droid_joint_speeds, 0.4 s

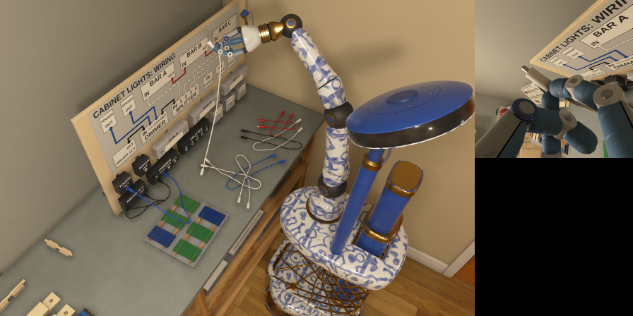R joints 15 3 0 54 56 71 135, 541 71 656, 76 60 -26, -20 -16 -97, 12, tips 0 28 100, 7 0 142, -7 0 142. Torso joints 478. Base. Camera -129 941 1360, 37 -54 -76, -83 -56 0

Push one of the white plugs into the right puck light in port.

[0.00, 0.00, 0.00, 0.00, -0.01, -0.01, 0.00, 0.92, 0.000, 0.000, 0.000, 0.000, 0.000, 0.000, 0.000, 0.000, 0.000, 0.000, 0.002, -0.203, -0.001]
